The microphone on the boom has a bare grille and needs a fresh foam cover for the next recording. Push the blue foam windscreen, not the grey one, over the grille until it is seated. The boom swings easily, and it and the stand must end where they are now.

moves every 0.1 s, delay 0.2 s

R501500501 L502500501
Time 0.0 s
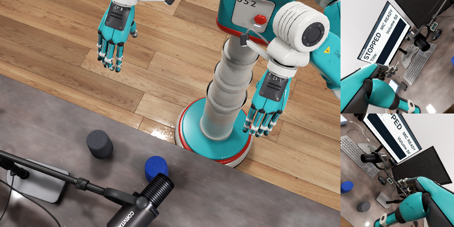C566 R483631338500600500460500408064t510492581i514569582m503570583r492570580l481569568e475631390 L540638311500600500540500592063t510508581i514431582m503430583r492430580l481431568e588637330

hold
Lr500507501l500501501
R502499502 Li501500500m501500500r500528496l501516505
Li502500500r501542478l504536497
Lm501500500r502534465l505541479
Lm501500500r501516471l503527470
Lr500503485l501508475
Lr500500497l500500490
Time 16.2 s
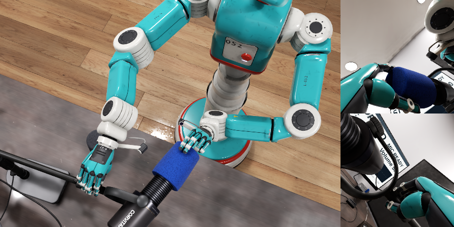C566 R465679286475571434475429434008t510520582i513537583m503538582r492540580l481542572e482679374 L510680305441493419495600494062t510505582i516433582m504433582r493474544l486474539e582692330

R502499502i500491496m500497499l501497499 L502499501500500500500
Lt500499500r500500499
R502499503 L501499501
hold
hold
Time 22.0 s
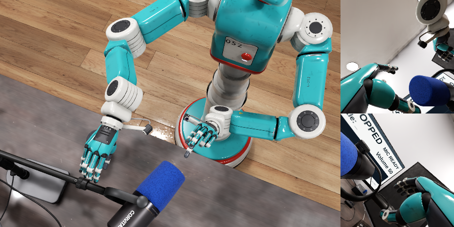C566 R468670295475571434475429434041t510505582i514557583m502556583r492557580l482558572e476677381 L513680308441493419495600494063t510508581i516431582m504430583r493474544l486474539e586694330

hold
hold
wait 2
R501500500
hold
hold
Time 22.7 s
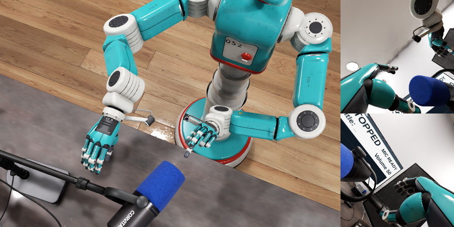C566 R469668297475571434475429434041t510505582i514557583m502556583r492557580l482558572e476677382 L513680308441493419495600494063t510508581i516431582m504430583r493474544l486474539e586694330

R502499501
hold
hold
hold
hold
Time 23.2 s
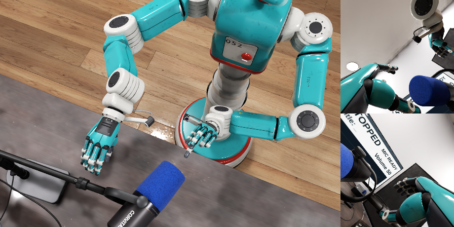C566 R469668297475571434475429434041t510505582i514557583m502556583r492557580l482558572e476676382 L513680308441493419495600494063t510508581i516431582m504430583r493474544l486474539e586694330

hold
hold
hold
hold
hold
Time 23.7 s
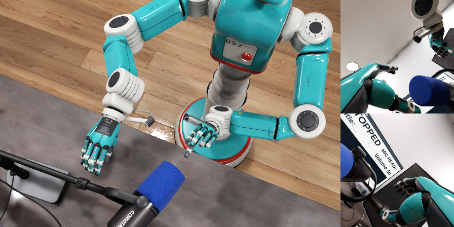C566 R469668297475571434475429434041t510505582i514557583m502556583r492557580l482558572e476676382 L513680308441493419495600494063t510508581i516431582m504430583r493474544l486474539e586694330

done
